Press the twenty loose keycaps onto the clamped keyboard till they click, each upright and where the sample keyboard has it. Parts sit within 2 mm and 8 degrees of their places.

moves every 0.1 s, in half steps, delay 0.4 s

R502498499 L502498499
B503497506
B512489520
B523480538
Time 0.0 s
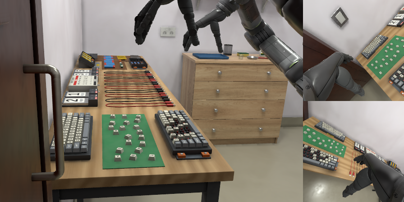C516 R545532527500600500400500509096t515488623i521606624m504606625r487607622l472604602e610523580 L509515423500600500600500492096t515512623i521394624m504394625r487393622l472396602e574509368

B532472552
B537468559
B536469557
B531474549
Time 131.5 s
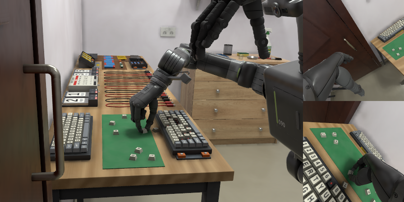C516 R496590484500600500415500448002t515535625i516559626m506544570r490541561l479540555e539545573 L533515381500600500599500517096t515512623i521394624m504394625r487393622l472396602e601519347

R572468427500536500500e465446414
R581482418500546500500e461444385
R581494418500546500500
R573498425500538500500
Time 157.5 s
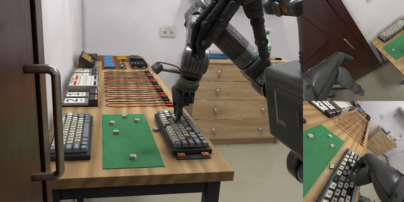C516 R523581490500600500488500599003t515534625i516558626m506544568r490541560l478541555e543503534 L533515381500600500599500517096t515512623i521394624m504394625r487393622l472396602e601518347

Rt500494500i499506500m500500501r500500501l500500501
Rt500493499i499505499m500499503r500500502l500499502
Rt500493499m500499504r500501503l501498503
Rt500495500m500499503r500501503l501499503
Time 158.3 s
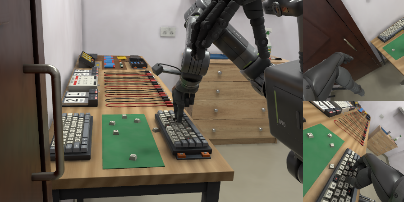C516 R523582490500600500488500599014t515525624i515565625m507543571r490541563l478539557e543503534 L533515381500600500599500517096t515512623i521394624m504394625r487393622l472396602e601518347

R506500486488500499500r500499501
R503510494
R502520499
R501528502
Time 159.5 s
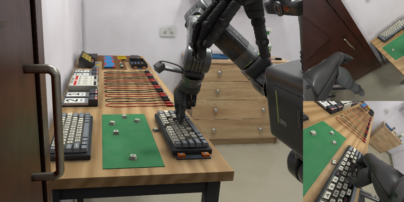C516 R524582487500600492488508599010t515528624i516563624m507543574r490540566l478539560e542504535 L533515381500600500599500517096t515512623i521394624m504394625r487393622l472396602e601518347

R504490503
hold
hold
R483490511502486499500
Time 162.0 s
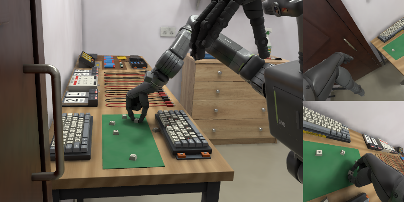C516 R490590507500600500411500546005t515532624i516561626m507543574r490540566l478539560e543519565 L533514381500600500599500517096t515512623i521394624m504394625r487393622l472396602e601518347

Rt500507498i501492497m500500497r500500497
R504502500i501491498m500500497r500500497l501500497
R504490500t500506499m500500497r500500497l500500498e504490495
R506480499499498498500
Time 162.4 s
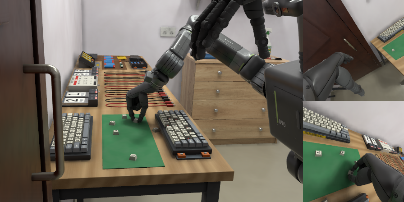C516 R489590507499600500412499547003t515533625i516559626m507543574r490540566l478539560e543519565 L533515381500600500599500517096t515512623i521394624m504394625r487393622l472396602e601518347

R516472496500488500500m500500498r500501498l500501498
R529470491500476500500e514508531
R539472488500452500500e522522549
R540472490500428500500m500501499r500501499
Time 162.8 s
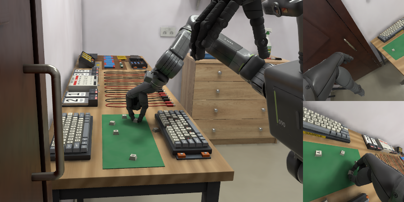C516 R490590507500600500411500547002t515534624i516559626m507543570r490540562l479540556e543519565 L533515381500600500599500517096t515512623i521394624m504394625r487393622l472396602e601519347

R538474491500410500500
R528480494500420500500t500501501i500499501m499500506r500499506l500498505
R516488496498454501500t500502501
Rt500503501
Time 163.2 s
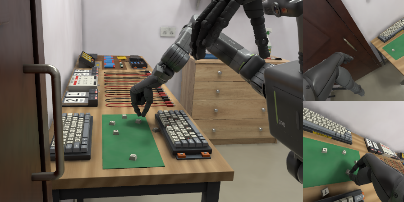C516 R494585505500600500405500531000t515539623i517552624m507543568r490541560l478541555e546519570 L533514381500600500599500517096t515512623i521394624m504394625r487393622l472396602e601518347

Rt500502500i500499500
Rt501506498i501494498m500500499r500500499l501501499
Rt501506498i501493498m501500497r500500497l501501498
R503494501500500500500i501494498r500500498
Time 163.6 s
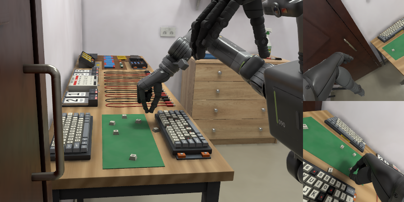C516 R500581503500600500402500482000t515539624i517552625m506543573r490540565l478539559e554526582 L533514381500600500599500517096t515512623i521394624m504394625r487393622l472396602e601519347

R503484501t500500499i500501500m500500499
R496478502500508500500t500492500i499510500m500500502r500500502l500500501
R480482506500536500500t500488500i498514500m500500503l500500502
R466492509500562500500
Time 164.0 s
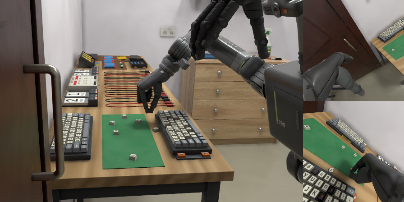C516 R500581503500600500402500482000t515540624i517551626m506543572r490540565l479539558e554526582 L533515381500600500599500517096t515512623i521394624m504394625r487393622l472396602e601519347

R457498509500578500500e461462432
R462506509500572500500
R478524505500544500500i500501500
R495538503
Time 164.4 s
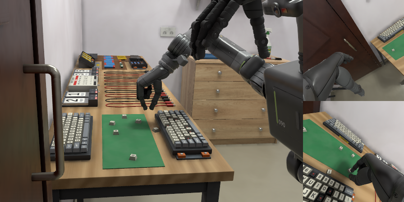C516 R498578504500600500400500490003t515533624i516559625m507543573r490540565l479539559e553524580 L533514381500600500599500517096t515512623i521394624m504394625r487393622l472396602e601519347

R502528504
hold
hold
hold
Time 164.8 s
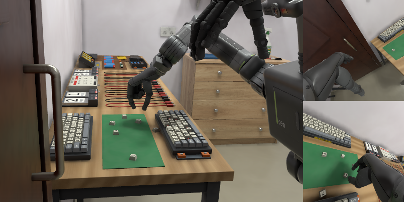C516 R491580505500600499406500534012t515528624i515565626m507544574r490540566l479539560e546519569 L533515380500600500599500517096t515512623i521394624m504394625r487393622l472396602e601519347

hold
hold
R500514500t500504500i500496500
R500528500501500502500t500506500i500495500
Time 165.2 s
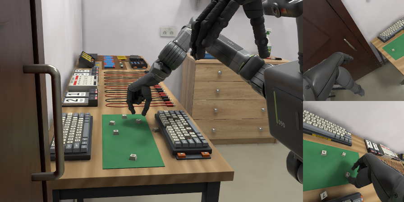C516 R491584505500600500406500535012t515528624i515565625m507544574r490540566l479539560e545521569 L533514381500600500599500517096t515512623i521394624m504394625r487393622l472396602e601519347

R501534502i501494500
R503526501t500505500i501494500
R503514501t500504500i501494500
Rt500501499i500498499
Rt501506498i501494498m500500499r500500499l500500499
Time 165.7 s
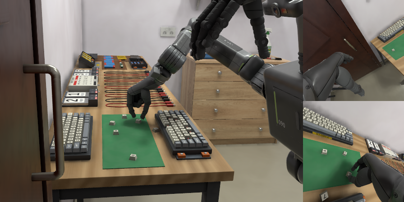C516 R491588505500600500406500535006t515532624i515561626m507543574r490540566l479539560e544522569 L533515381500600500599500517096t515512623i521394624m504394625r487393622l472396602e601519347

Rt501509497i501491497m500500497r500500497l500500497
Rl501500497
R501498502t501509497m500500497r500500497
R501488502m500500497r500500497l501501498e504490498
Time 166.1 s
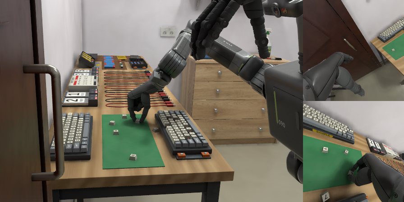C516 R491590505499600500406499535003t515533625i516559626m507543574r490540566l479539560e543523568 L533514381500600500599500517096t515512623i521394624m504394625r487393622l472396602e601519347

R503478501t501509498m500500497l500500498e504488495
R504472500m500500497r500500497l500500498e507484496
R508480498m500500497l500500498e504492498
R504496500m500500497r500501497l500501498
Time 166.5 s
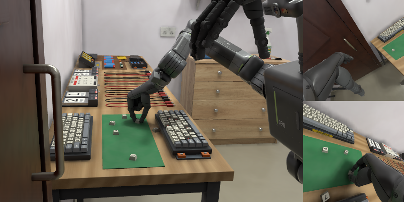C516 R491590505500600500406500535002t515534624i516558626m507544570r490540562l479540556e543523568 L533515381500600500599500517096t515512623i521394624m504394625r487393622l472396602e601519347

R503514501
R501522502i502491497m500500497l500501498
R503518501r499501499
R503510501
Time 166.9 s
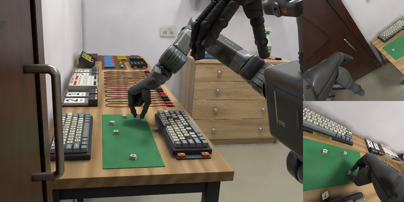C516 R491586505499600500406499535002t515534624i516558626m507544567r490540559l479540553e545521568 L533514381500600500599500517096t515512623i521394624m504394625r487393622l472396602e601518347

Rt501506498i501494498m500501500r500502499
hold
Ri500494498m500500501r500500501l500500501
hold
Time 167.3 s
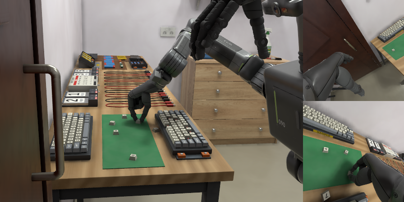C516 R491590505499600500406499535000t515535624i517557625m507544563r490541557l478541551e544522568 L533514381500600500599500517096t515512623i521394624m504394625r487393622l472396602e601518347

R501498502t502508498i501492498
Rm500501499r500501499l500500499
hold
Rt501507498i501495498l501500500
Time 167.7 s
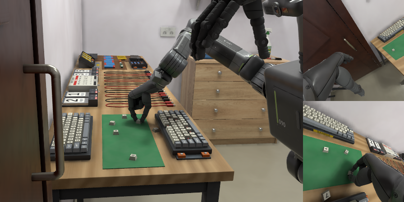C516 R491590505499600500406499535002t515534624i516557625m507544564r490542557l478541552e543523568 L533515381500600500599500517096t515512623i521394624m504394625r487393622l472396602e601518347

Rt500505498i500495498m500500501
R501504502t500502499i500498499l500500501
R501508502t500499500i500500501m500499500l499500500
R501508502501500497500t500498500i500501500m500500499
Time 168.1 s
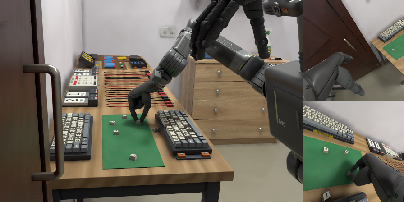C516 R491589504499600500406499535000t516535624i516556626m507545563r490543557l478541551e544522568 L533515381500600500599500517096t515512623i521394624m504394625r487393622l472396602e601518347

Rt500497501i500501500
Rt500497500i500502499
Rt501497500i500503499
R504490503t500494500i499509500m500498503r500498503l501498502
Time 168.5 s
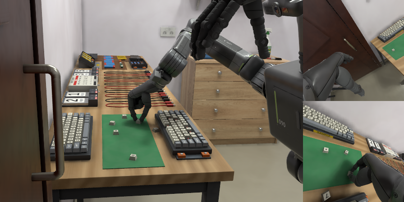C516 R491589504499600500406499535001t515535623i516558626m507545564r490543557l477541552e543523568 L533514381500600500599500517096t515512623i521394624m504394625r487393622l472396602e601518347

R503476501t500494500i499509500m500499504r500499503l501499503
R503474501t500498500i499505500m499499507r500498507l501499506
R503482501i499500500m499500506
Rm500501504r500499505l501499504
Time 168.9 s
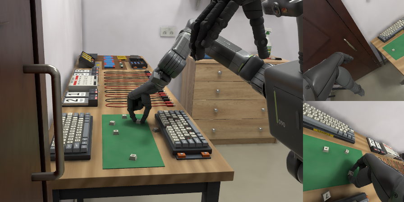C516 R491590505501600500406501535007t516530624i516560625m507545563r490543557l477541552e543523568 L533515381500600500599500517096t515512623i521394624m504394625r487393622l472396602e601518347

Ri500498500m500500502l500500502
Rm500500502l500500501
Rm500500502
Rm500500502
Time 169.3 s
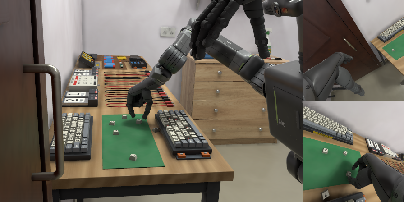C516 R491587505501600500406500535013t515527624i515567625m506543571r490540564l478539558e544522568 L533514381500600500599500517096t515512623i521394624m504394625r487393622l472396602e601518347

R502504499t499502500i500496500
R500518500498498501500t499503500i500495500
R500528500499496503500t500503500
R501522502t500503500i500495500
Rt500503500i500495500
Rt500503500i500495500
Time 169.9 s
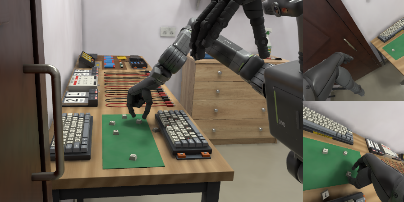C516 R491587504501600500406500535012t515528624i515565625m506543574r490540566l478539559e544522568 L533514381500600500599500517096t515512623i521394624m504394625r487393622l472396602e601518347

Rt500503501i501494500
Rt500499500i501495499
Rt500503499i501493498m500500499r500500499l501500499
Rt501505498i501493497m500500497r500500497l501500498
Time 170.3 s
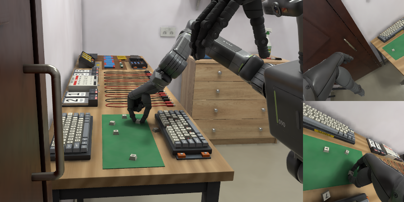C516 R491590504499600500406499533005t515532624i515560626m506543574r490540566l478539559e543524569 L533514381500600500599500517096t515512623i521394624m504394625r487393622l472396602e601518347

R504502500t501506499i502492498l501500497
R504490500i501492498m500500497r500500497
R509478500499498498500m500500497l500501498
R517470498499488498500m500500497r500501498e516484509
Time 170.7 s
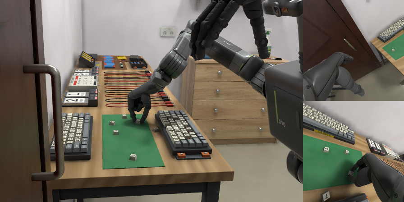C516 R491590505499600500406499534004t515532624i516559626m506543574r490540565l478539559e543524569 L533515381500600500599500517096t515512623i521394624m504394625r487393622l472396602e601518347

R528470494500472500500i501494498l500501498
R536470492500450500500
R538470491500430500500
R535474493500416500500
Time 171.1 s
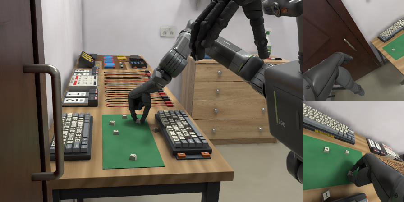C516 R491589504499600500406500533003t515532625i516557626m506544570r490540562l479540556e544523569 L533515381500600500599500517096t515512623i521394624m504394625r487393622l472396602e601518347

R533480494500408500500e544534560
R530488493500404500500
R530492493500404500500
R528498494500406500500
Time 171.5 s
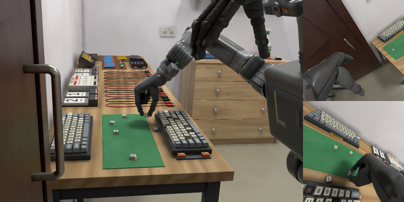C516 R498583503500600500400500503003t515532625i516557626m507544568r490541560l479541554e550523576 L533514381500600500599500517096t515512623i521394624m504394625r487393622l472396602e601518347

R528498494498406501500
R529498491498404501500e493526504
R532498492500406500500e483518493
R537498489500408500500e474514485
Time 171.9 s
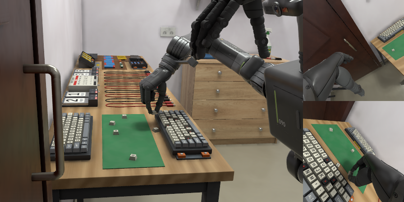C516 R504581501500600501418500442003t515532625i516557626m507544568r490541560l479541554e557531587 L533514381500600500599500517096t515512623i521394624m504394625r487393622l472396602e601518347

R539500488500420500500e472512481
R536500490500444500500
R530504493500468500500
R517502498500486500500
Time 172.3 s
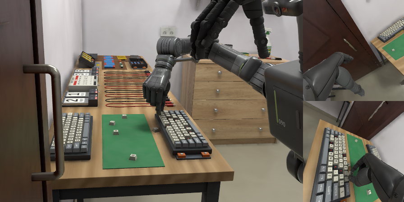C516 R510580499500600500476500403003t515532625i516557626m507544568r490541560l479541554e555537588 L533515381500600500599500517096t515512623i521394624m504394625r487393622l472396602e601518347

R509500500
hold
hold
hold
